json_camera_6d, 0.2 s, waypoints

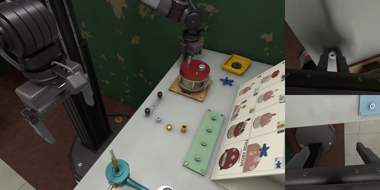R -163 51 400, 3 71 70, -51 61 -60, 110. L 202 -144 818, 3 72 70, 48 60 -64, 16. Base. Camera 489, -3 -71 -70
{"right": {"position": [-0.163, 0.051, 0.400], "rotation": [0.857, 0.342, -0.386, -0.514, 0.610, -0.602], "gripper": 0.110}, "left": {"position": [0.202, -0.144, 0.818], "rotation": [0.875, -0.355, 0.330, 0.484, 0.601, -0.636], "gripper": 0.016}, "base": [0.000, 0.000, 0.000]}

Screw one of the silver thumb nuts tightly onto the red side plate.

{"right": {"position": [-0.162, 0.051, 0.401], "rotation": [0.857, 0.341, -0.386, -0.514, 0.610, -0.603], "gripper": 0.110}, "left": {"position": [0.202, -0.154, 0.809], "rotation": [0.796, -0.437, 0.418, 0.604, 0.544, -0.582], "gripper": 0.000}, "base": [0.000, 0.000, 0.000]}
